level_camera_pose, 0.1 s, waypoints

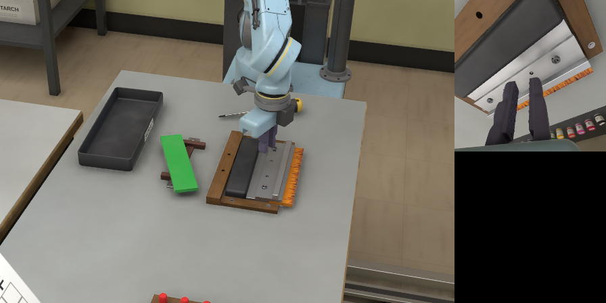R 105 843 1241, 0 100 0, 61 0 79, 14. Camera 903, 1 57 82, 100 -3 0
R526711560500600500561500579014

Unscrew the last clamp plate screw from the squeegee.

R526711559500600500580500560014
